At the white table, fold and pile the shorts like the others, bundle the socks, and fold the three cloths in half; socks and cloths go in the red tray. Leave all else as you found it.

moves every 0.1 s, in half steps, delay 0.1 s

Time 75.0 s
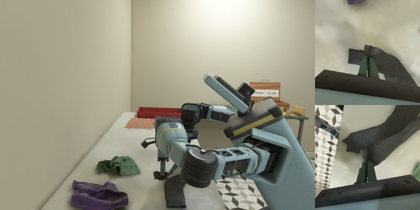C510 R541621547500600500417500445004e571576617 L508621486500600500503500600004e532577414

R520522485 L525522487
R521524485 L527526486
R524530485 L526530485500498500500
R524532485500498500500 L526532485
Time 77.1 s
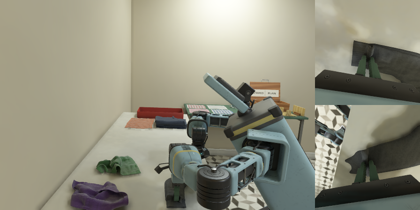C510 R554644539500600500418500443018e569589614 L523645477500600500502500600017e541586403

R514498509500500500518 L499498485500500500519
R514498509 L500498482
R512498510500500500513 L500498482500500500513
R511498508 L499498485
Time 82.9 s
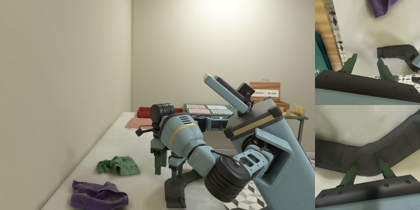C510 R526645516500600500453500412062e561589584 L504598451500600500532500595060e548576397

R500512500
R500508500
hold
hold
R500508500499500498490
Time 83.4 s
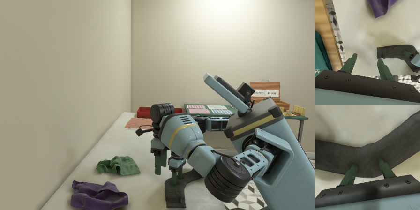C510 R526646516499600500453500412062e561590584 L504598451500600500532500595060e548576397

R500508500499500498490
hold
R501510502502500499503
R501510502502500499495
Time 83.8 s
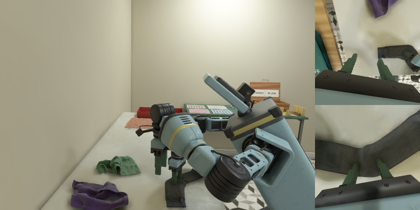C510 R525646516500600499453499412052e561590584 L504598451500600500532500595060e548576397

hold
hold
hold
R501510502500500500490
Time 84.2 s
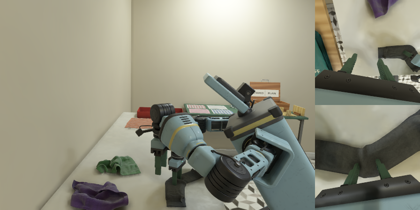C510 R525646516500600500453500412048e561590584 L504598451500600500532500595060e548576397

R501510502500500500490
R500510500502500499504
hold
R501510502500500500490
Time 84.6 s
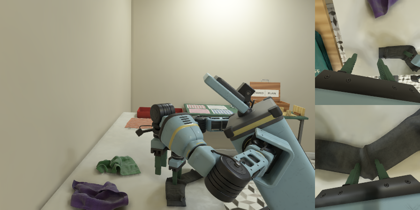C510 R525646516499600500453500412042e561590584 L504598451500600500532500595060e548576397

R501510502499500498490
hold
R500510500502500499503
R500510500500500500495
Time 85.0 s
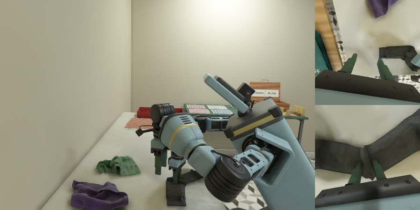C510 R526646516500600500453500412033e561590584 L504598451500600500532500595060e548576397

R500510500500500500500
hold
hold
R501510502502500499490
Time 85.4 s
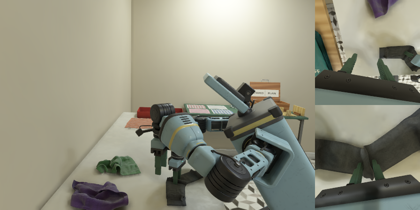C510 R525646516499600500453499412028e561590584 L504598451500600500532500595060e548576397

R501510502502500499490
R501510502499500498503
hold
R501510502500500500490
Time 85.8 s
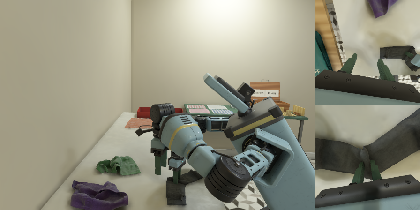C510 R525646516500600500453500412022e561590584 L504598451500600500532500595060e548576397

R500510500502500499490
R500510500502500499494
R500510500500500500503
R501510502500500500493
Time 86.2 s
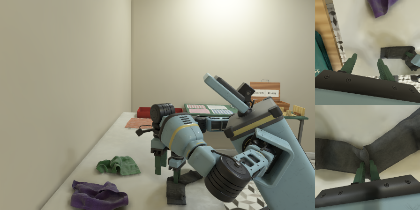C510 R525646516500600500453500412014e561590584 L505598451500600500532500595060e548576397

R501510502500500500492
R500510500501500497495
R500510500501500497495
R500510500500500500495
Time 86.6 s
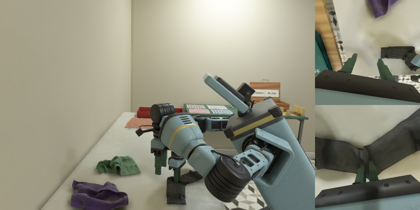C510 R525646516500600500453500412009e561590584 L505598451500600500532500595060e548576397

R500510500500500500495
hold
hold
hold
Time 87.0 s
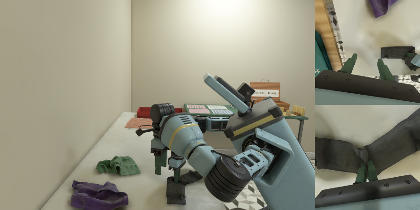C510 R525646516500600500453500412007e561590584 L504598451500600500532500595060e548576397

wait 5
R501490502
R501472502
R499456503
R501448506
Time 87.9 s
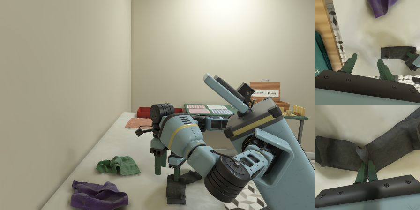C510 R525642516500600500453500412007e561588585 L504598451500600500532500595060e548576397

R500442509
R497440513
R495436521
R494434528
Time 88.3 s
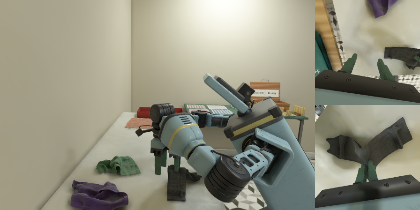C510 R525630519500600500453500412007e561582586 L504598451500600500532500595060e548576397

R493432535
R492438538
R490440537
R490442532
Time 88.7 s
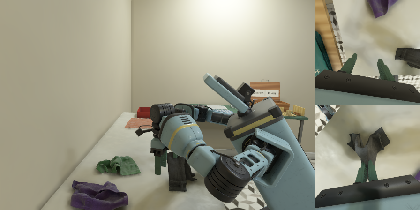C510 R524615526500600500453500412007e563574591 L504598451500600500532500595060e548576397

R490448530
R491454527e511462512
R490460523e514454509
R490464521e512462505
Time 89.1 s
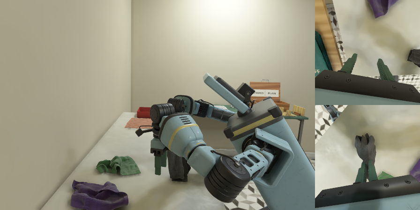C510 R522604533500600500453500412007e564567594 L504598451500600500532500595060e548576397

R495480512e504488503
Re501498502
hold
hold
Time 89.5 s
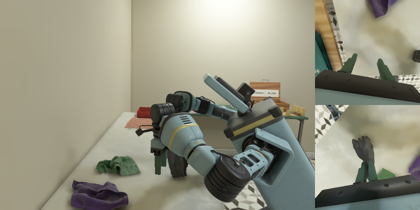C510 R521600535500600500453500412007e566563595 L504598451500600500532500595060e548576397

hold
hold
hold
hold
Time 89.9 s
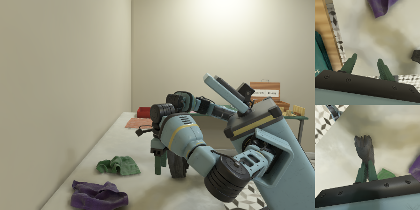C510 R521600535500600500453500412007e566563595 L504598451500600500532500595060e548576397

hold
hold
hold
hold
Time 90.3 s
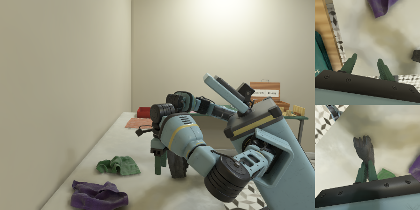C510 R521600535500600500453500412007e566563595 L504598451500600500532500595060e548576397

hold
hold
hold
hold
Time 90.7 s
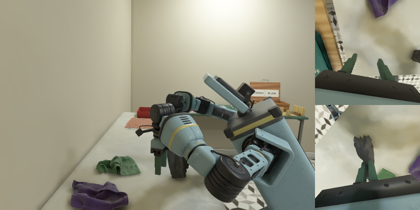C510 R521600535500600500453500412007e566563595 L504598451500600500532500595060e548576397

hold
hold
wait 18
R501502502
R502510508496500502500
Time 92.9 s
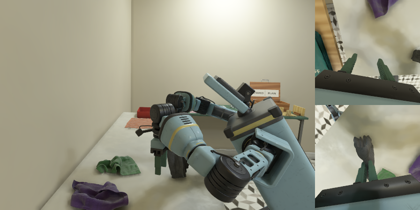C510 R521600535500600500453500412007e566563595 L504598451500600500532500595060e548576397

R504518516493500504500
R506522520491500505500
R506522520491500505500
R508524520490500503500
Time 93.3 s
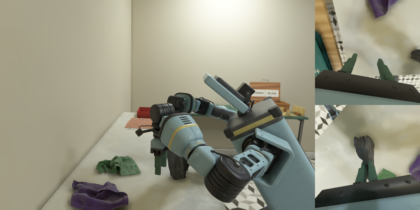C510 R521604537497600496453495412007e567565601 L504598451500600500532500595060e548576397

R507526523490500503500
R507528526491500505500
R509530527493500504500
R510532529493500504500
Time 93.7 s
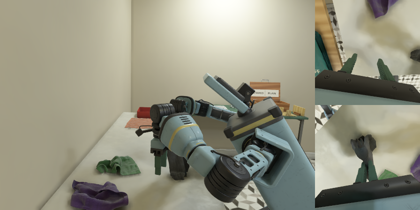C510 R523609542494599489454487412007e569570611 L504598451500600500532500595060e548576397

R509532531491500505500
R510534533489500505500
R511534535489500505500
R512534537491498505500
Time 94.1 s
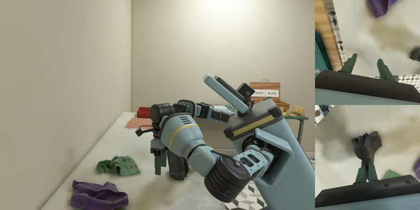C510 R525617549490598482455480413007e573577621 L504598451500600500532500595060e548576397

R510534537491498505500
R510536537488500504500
R513534538488500504500
R511532539493498504500
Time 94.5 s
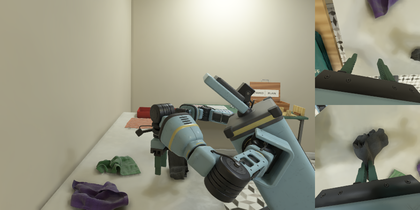C510 R528624557487596475456472415007e580584632 L504598451500600500532500595060e548576397

R511532539495498503500
R510530537495500503500
R509528536495500503500
R511526535495500503500e533510528
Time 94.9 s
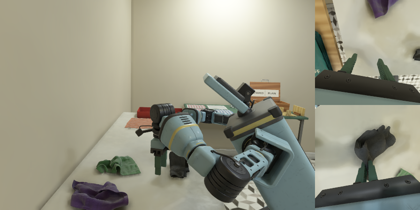C510 R530631566485594470458466416007e587590641 L504598451500600500532500595060e548576397

R510526533495498503500e535510529
R509522531e529516521
R508520529496500502500e527518518
R507520528496500502500e527514518
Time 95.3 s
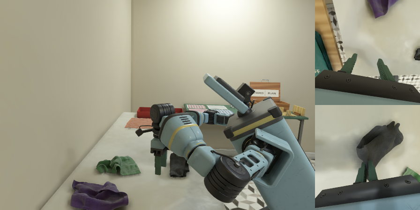C510 R532637573484593467459463417007e595593646 L504598451500600500532500595060e548576397

R507518526496500502500e527510518
R507518526496500502500
R506514524498500501510
R505508518504500498503
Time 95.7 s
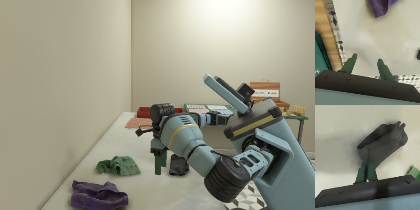C510 R534641579482592464460460418007e601596650 L504598451500600500532500595060e548576397

R504502512509500495518
R505498509512500494500
R505498511514500493534
R506496512518500491500
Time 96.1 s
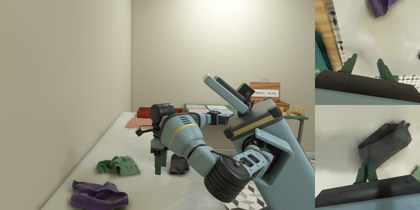C510 R535642582485594469459466416007e600595650 L504598451500600500532500595060e548576397

R506496512518500491540
R505496513519498493528
R505498511516498492524
R505498509514500493500
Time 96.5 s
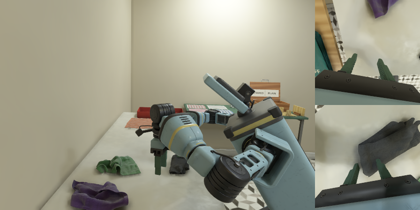C510 R536641585491598482457480412056e597592648 L504598451500600500532500595060e548576397

R505494509512502494506
R502472504511500495500
R500450500511500495508
R497442495513500495500
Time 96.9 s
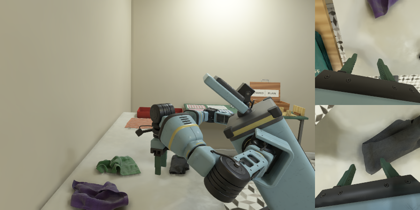C510 R537639587496600491456491411072e593589646 L504598451500600500532500595060e548576397

R494444488512498494500
R490452471509496495500e468464469
R485464454504494498500e466468464
R483474437500494500500
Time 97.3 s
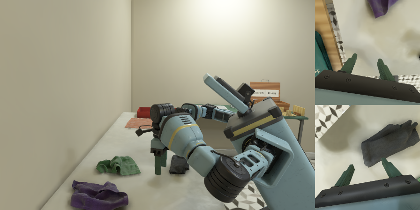C510 R536626583500600500457500410080e587581640 L504598451500600500532500595060e548576397

R481482429500494500500
R480488427500494500500
R482494435500496500500
R492498462
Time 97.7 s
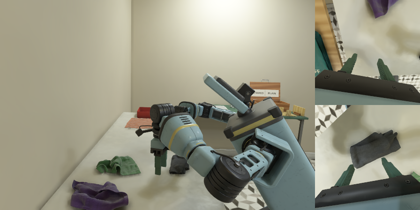C510 R532622569500600500461500408080e578577629 L504598451500600500532500595060e548576397

R498500487
hold
hold
R505518497498490501497
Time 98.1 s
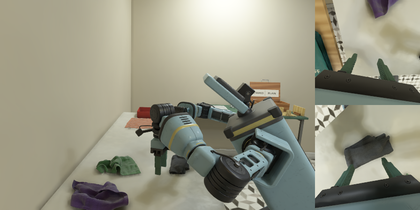C510 R531622564500600500462500407080e575577625 L504598451500600500532500595060e548576397

R511538495500480500500
R511552495500476500500
R509558495500476500500
R505556497500482500500
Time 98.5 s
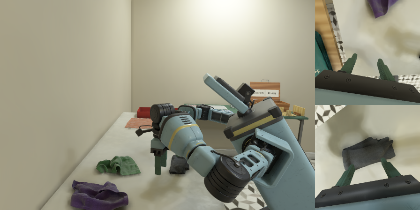C510 R532629563500600500474500404077e575581626 L504598451500600500532500595060e548576397

R502548499500490500500
R500526500
R500508500500498500500
hold
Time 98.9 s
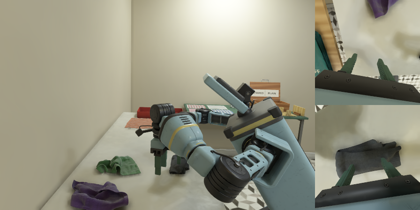C510 R533639562500600500482500402077e575586626 L504598451500600500532500595060e548576397

hold
R500504500
R500512500
R500516500
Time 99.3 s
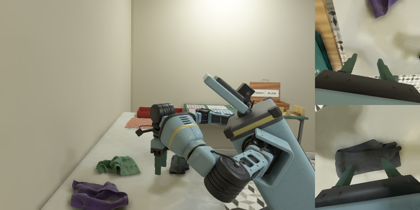C510 R533639562500600500483500401077e575587626 L504598451500600500532500595060e548576397

R500518500
R500520500
R500520500
R500516500
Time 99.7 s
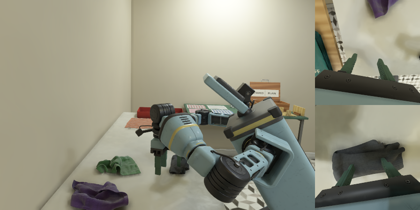C510 R533643562500600500483500401077e575589626 L504598451500600500532500595060e548576397

R500514500
hold
hold
R501510502500500500490
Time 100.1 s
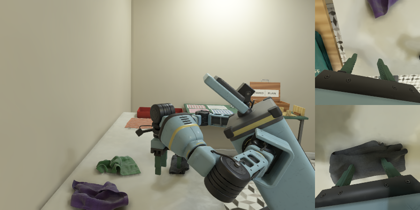C510 R533645562500600500483500401077e575590626 L504598451500600500532500595060e548576397

R501512502500500500490
R501512502502500499490
hold
R501510502502502499503
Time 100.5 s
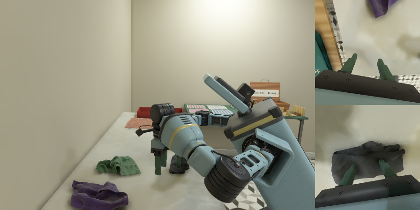C510 R533645562499600499483499401062e575590627 L504598451500600500532500595060e548576397

R501510502502502499494
R501510502502500499500
R501510502502500499490
hold
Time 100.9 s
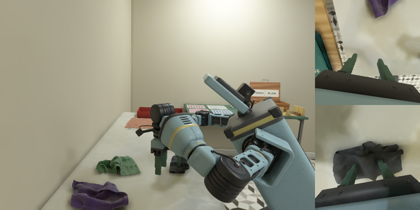C510 R533645562499600499483499402056e575590627 L504598451500600500532500595060e548576397

R502512504502500499494
hold
R502510504502500499492
hold
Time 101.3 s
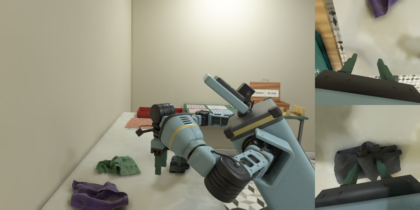C510 R533645562499600499482499402050e575590627 L504598451500600500532500595060e548576397

R501512502502500499493
hold
R501510502501500497492
hold
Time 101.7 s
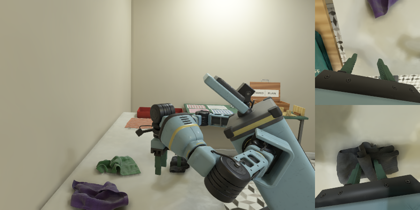C510 R533645562499600499483499402036e575590627 L504598451500600500532500595060e548576397

R502512504502500499492
hold
R502510504502500499490
R501510502502500499490
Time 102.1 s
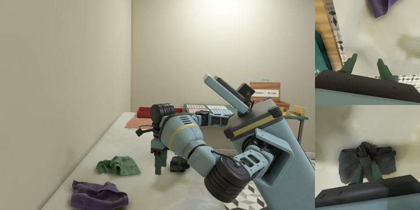C510 R533645562499600499483499402022e575590627 L504598451500600500532500595060e548576397

R501512502502500499492
R501510502502500499492
R501510502501500497494
R501512502501500497494
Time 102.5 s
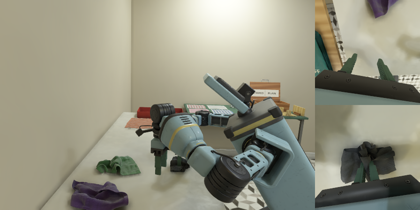C510 R533645562499600500483500402012e575590627 L504598451500600500532500595060e548576397

R501510502500500500494
hold
hold
hold
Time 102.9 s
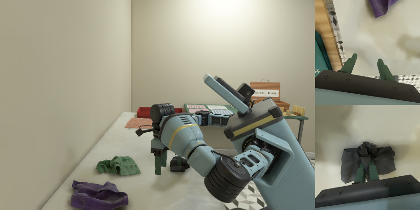C510 R533645562499600499483499402012e576590627 L504598451500600500532500595060e548576397

R501494502
R501476502e500478500
R499462503
R497452504
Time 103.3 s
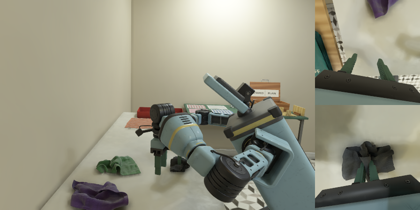C510 R533642562500600500483499402011e576588627 L504598451500600500532500595060e548576397

R497446504
R496440505502502499500
R493436508502506499500
R489436514500506500500
